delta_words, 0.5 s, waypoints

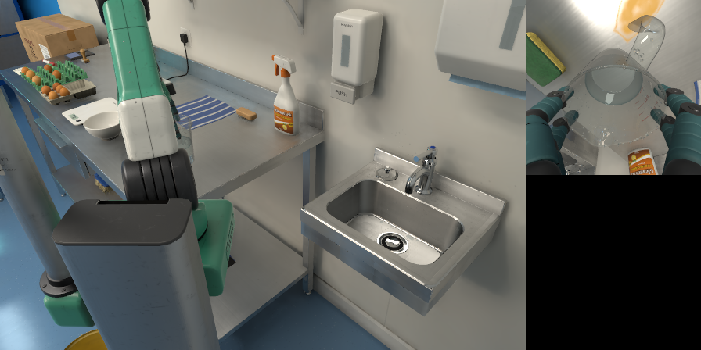R -316 557 1087, 18 98 3, -20 0 98, 104, tips 19 -59 148, 18 61 147, -18 60 147, -18 -58 147. Camera 1586, -3 57 82, 100 6 0

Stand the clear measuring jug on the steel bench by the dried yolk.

R right 2 down 4 ccw 1 close 15t500534499i501443492m501443492r501557491
